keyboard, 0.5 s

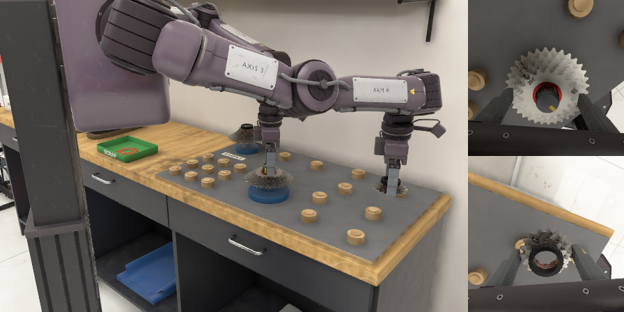R 367 443 953, 0 100 0, -27 0 -96, 73. L 94 471 1157, 0 100 0, -3 0 -100, 93. Base. Camera 1355, -1 36 93, 100 2 0

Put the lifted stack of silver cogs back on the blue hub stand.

R> x10 L> r32
